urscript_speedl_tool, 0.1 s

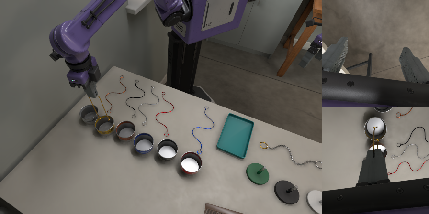R -230 511 442, 0 100 0, 21 0 98, 1. L 643 554 668, 0 100 0, 88 0 48, 94. Camera 753, 0 80 60, 100 0 0

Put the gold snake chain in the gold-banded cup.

speedl(in_tool([0.000, 0.000, 0.000, 0.00, 0.00, 0.00]), a=5) # right
rq_move(255) # right
speedl(in_tool([0.000, 0.000, 0.000, 0.00, 0.00, 0.00]), a=5) # left
rq_move(0) # left
